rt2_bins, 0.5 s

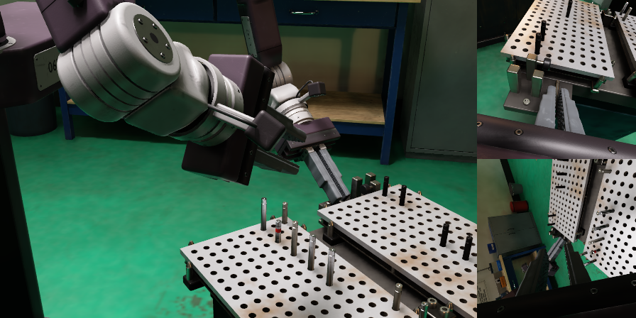R 523 -276 220, 40 74 -54, -13 -53 -84, 26. L 584 17 19, 55 -61 -57, -74 -67 0, 7. Camera 578 -824 455, -18 89 -41, 98 20 0

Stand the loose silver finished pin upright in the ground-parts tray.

0 144 150 115 128 128 128 195 120 115 185 100 119 118 255
